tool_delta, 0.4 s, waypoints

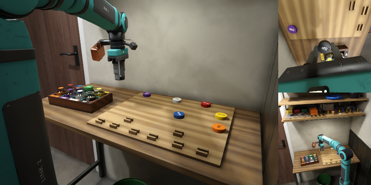R -91 181 794, 1 100 0, -36 0 -93, 42. Camera 331, -1 31 95, 100 2 0

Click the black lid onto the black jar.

R375563507500499500490
